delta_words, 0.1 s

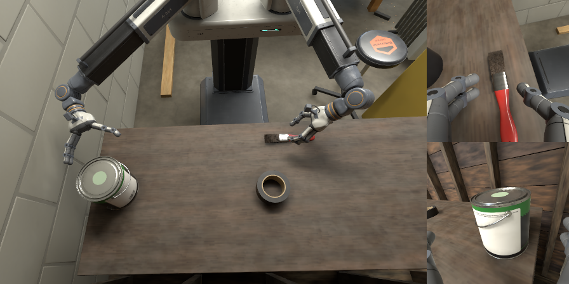R -450 751 329, 50 16 -85, -87 8 -49, 126, tips 0 -95 132, 12 94 134, -12 94 133. L 263 816 419, -61 80 -2, 17 15 97, 55, tips 0 37 146, 12 -35 146, -12 -35 146. Camera 885, -4 91 42, 100 5 0

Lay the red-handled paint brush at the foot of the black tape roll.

R left 2 down 10 near 9 tipnear 2 tipright 1t500500500i500500500m500500500 L left 3 down 6 tipright 1 open 1t500500500i500500500m500500500
